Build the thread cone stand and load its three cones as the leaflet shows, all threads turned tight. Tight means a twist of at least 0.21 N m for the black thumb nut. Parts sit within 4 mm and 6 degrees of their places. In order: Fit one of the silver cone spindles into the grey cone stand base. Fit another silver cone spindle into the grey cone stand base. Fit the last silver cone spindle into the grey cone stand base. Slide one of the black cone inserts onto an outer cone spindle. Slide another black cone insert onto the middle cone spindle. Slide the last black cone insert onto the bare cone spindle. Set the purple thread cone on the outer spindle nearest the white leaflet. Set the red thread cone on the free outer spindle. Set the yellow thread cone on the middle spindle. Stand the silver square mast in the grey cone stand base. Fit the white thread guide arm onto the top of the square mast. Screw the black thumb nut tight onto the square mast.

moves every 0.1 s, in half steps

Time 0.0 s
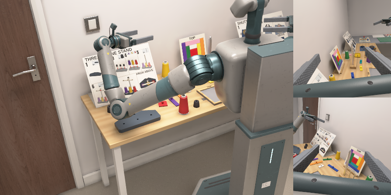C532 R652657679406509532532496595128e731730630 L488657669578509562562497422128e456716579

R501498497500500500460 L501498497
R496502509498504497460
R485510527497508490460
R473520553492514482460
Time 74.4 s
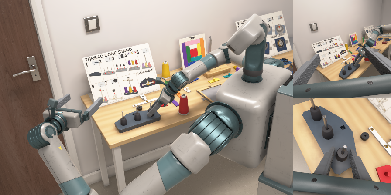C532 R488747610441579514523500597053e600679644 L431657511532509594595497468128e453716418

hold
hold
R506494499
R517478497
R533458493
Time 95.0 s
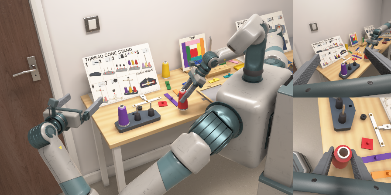C532 R530731618440580492487500599046e653664641 L431656511532509594595497468128e453717419

R452422481500520500500e445478520
R430430475500530500500e408480528
R411436470501538502500e375484531
R398442466501544502500e348482532
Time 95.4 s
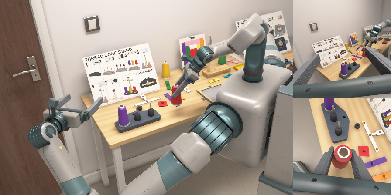C532 R519721615440580501502500600046e641661644 L431656511532510594595497468128e453716419

R392446465501546502500e328484525
R394450464499546503500
R401454464499544503500
R418462469501538502500
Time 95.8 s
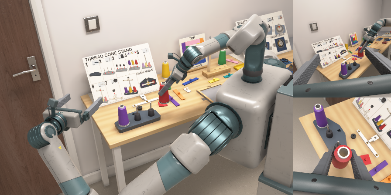C532 R503714609442580515525500597046e615659647 L431657511532510594595497468128e453717419

R438472476501530502500
R462480485
hold
R494494497
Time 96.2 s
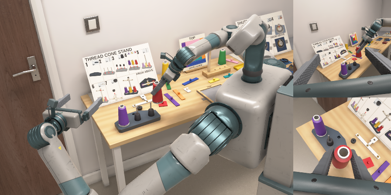C532 R496711607443580521535500594046e601657646 L431657511532509594595497468128e453717419

hold
hold
hold
R482500508
R462502515e475498496
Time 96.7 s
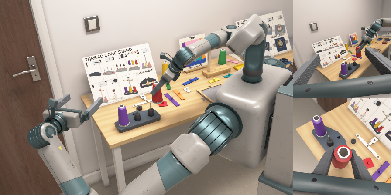C532 R496711607443579521535500594046e600658646 L431657511532509594595497468128e453717419

R449506520
R449514520
R462532515
R480554509
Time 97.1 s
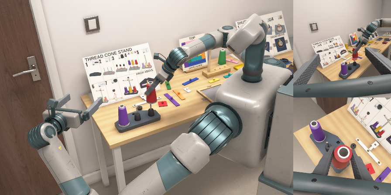C532 R488713610443580521535500594046e595658645 L430657511532509594595497468128e453716419

R493572504
R498582501e496550498
R502580499
R503574501
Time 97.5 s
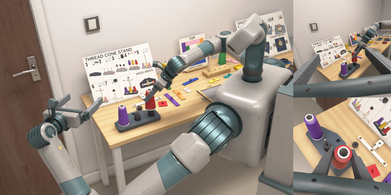C532 R486725611443580521535500594046e594665645 L431657511532509594595497468128e453716419

R502564499
R504556500
R503538498
hold
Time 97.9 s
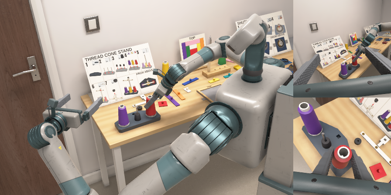C532 R486735611443580521535500594046e594672644 L431657511532509594595497468128e453716419

R502506499
hold
hold
R503504501500502500516
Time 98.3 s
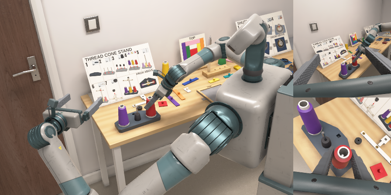C532 R486735611443579522535500594046e594672644 L431657511532509594595497468128e453716419

hold
hold
R502498499500500500500
R505494497
R517478493
